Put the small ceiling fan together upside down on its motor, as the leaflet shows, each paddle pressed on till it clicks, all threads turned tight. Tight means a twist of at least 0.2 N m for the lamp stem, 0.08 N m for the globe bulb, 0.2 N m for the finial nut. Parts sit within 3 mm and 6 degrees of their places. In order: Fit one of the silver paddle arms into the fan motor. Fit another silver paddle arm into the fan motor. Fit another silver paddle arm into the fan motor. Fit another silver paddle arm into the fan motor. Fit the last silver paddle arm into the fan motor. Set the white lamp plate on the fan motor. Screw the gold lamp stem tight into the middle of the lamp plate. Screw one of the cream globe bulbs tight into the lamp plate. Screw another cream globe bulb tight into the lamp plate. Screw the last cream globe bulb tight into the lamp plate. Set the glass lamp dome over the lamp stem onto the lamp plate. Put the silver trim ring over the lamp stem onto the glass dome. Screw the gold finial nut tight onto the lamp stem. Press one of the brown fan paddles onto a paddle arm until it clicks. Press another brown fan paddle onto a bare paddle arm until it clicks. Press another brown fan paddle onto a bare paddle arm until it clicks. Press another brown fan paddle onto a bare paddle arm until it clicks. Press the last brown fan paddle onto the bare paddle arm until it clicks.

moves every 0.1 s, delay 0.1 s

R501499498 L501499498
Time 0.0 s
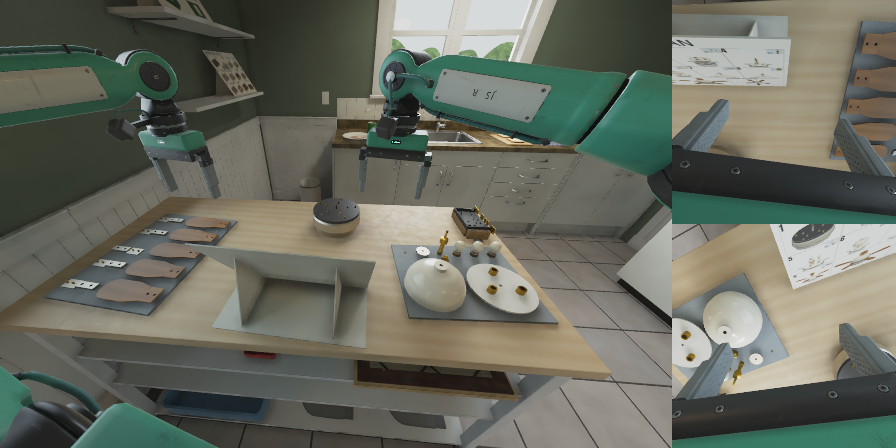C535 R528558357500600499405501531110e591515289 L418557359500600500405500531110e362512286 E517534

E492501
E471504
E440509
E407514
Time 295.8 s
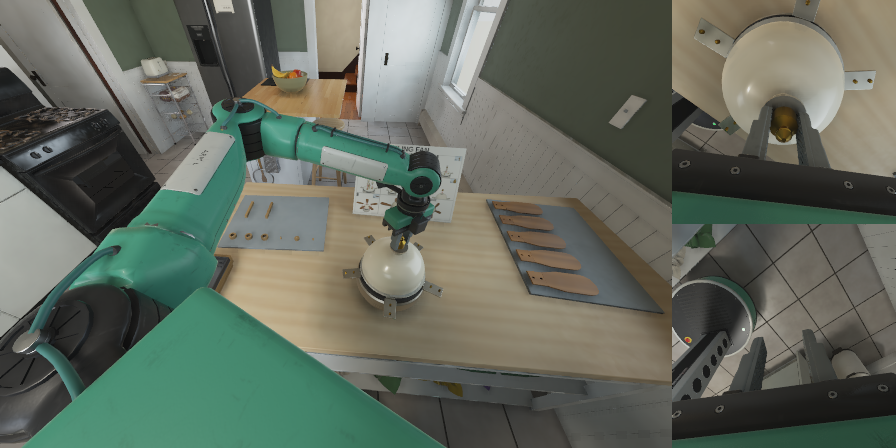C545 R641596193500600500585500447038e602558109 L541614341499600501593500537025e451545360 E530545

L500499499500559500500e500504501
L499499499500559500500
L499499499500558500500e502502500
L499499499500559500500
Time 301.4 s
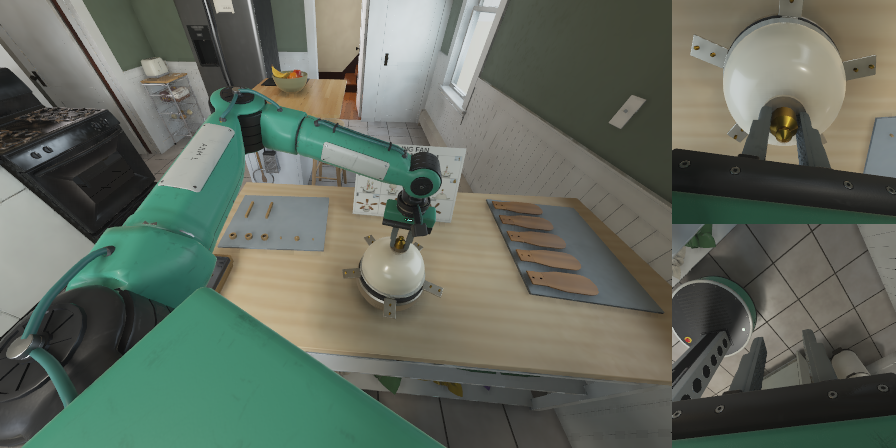C545 R641596193500600500585500447038e602557110 L540615341499600501414499551026e452541359 E530545

L500499500500558499500e499505501
L500499500500558499500
L500499500500559500500e502503500
L501499500500558500500
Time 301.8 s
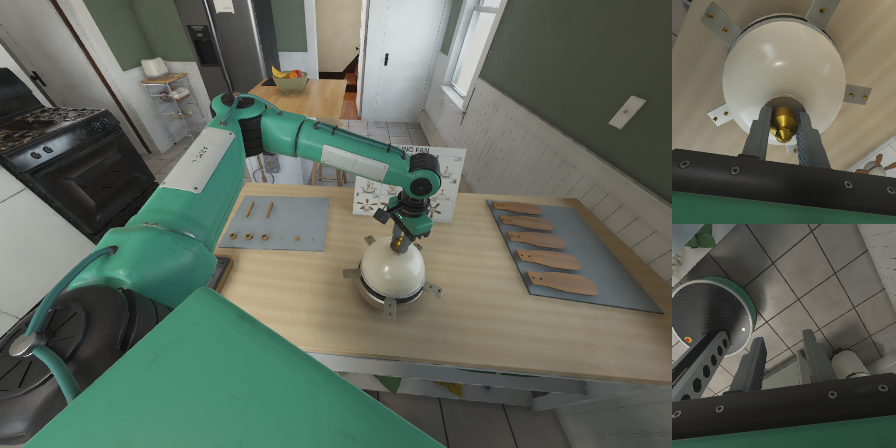C545 R641596193500600500585500447038e602558109 L540615341499600501485499599026e451543359 E530545

L501499499499559500500
L501499499499559499500e499505501
L501499499499559499500
L500499499500558500500e501502500
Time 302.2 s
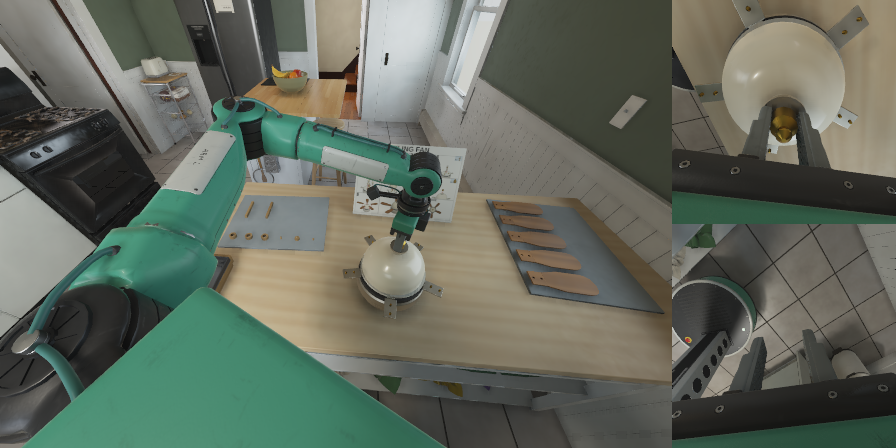C545 R641596193500600500585500447038e602557109 L540615341499600501568500573026e451545360 E530545

L500499499500558500500
L500499498499559500500
L500499498499559500500e502502500
L500499498500559500500
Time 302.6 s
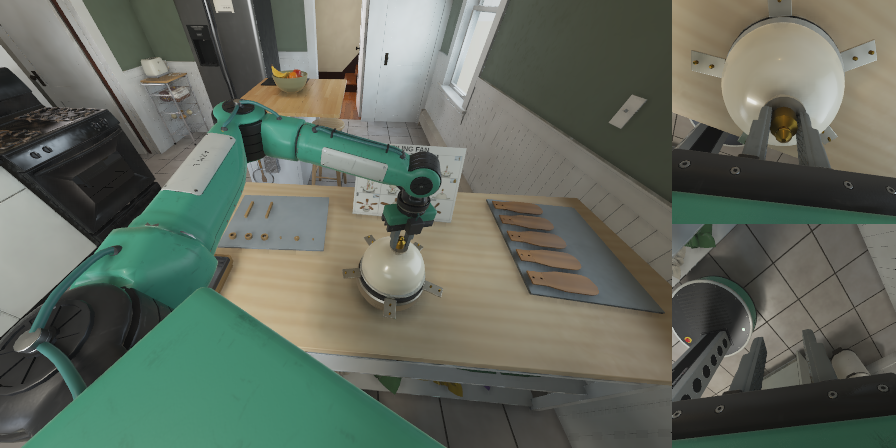C545 R641596193500600500585500447038e602558109 L541615341499600501600501493026e451546360 E530545

L499499498500558500500
L499499498499559500500e499503501
L499499498500559500500
L499499499500558500500
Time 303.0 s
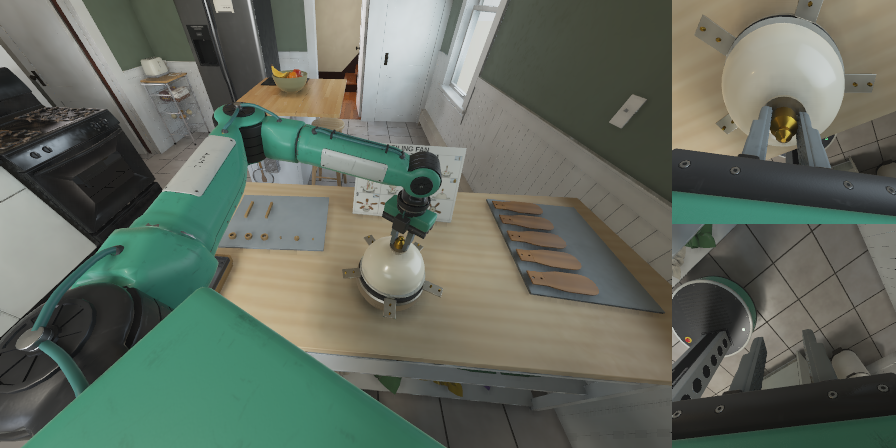C545 R641596193500600500585500447038e602558109 L541615341499600501566501425026e450548360 E530545

L499499499500554500500e500502500
L499499499500534500500
L498499499500511500500
hold
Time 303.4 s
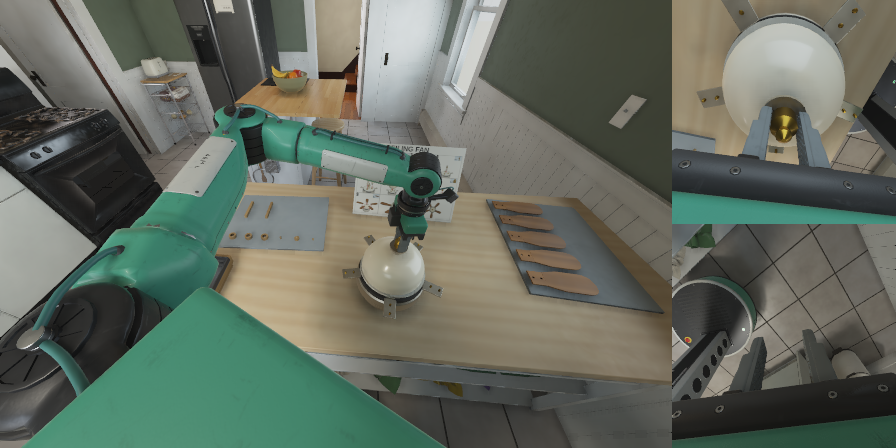C545 R641596193500600500585500447038e602558109 L541615341499600501499501400026e451548360 E530545

hold
hold
hold
L498499499500500500510
L498499499500500500508
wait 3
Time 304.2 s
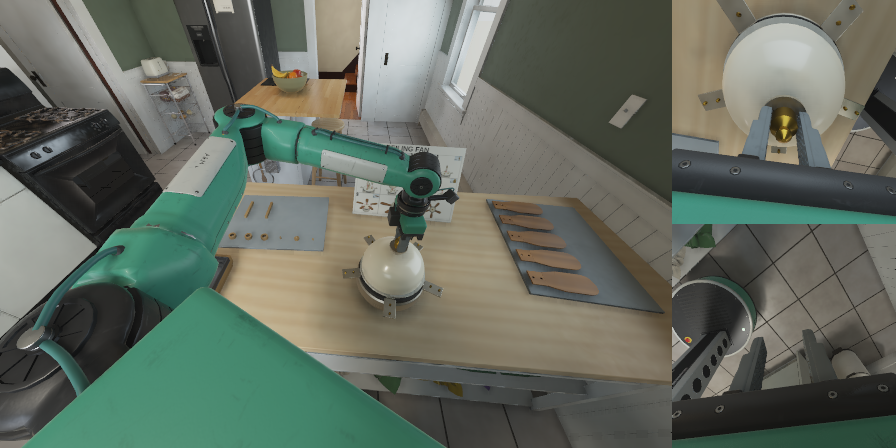C545 R641596193500600500585500447038e602558109 L540615341499600501497501400029e450548360 E530545

L499499500
L499499501500487500500
L499499500500465500500
L499499500500451500500e501498500
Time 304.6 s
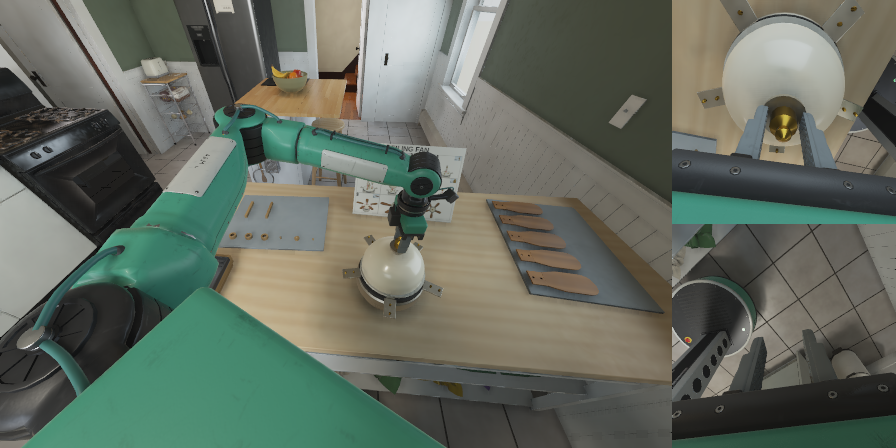C545 R641596193500600500585500447038e602558109 L541615341499600501513501401034e451548360 E530545

L498499499500447500500
L498499499500445500500e500497500
L499500500500445500500
L499499500500446500500e502495499
